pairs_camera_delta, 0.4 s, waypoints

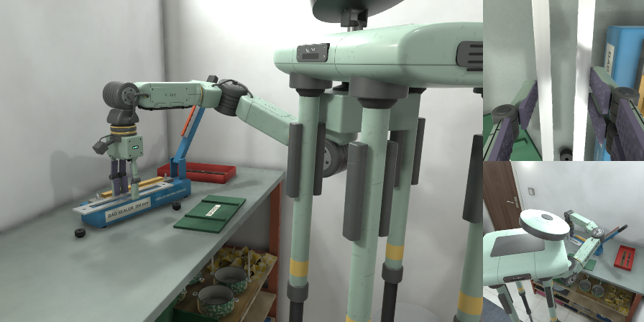R -297 77 1040, -1 97 24, -81 -15 57, 47. Base. Camera 436, 1 -97 -24

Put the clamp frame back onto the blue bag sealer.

position x=-12 y=-42 z=+74 rotation rx=+0.1 ry=+0.1 rz=-0.1 grip=-10 | base forward=+0 left=+0 turn_left=+0.0
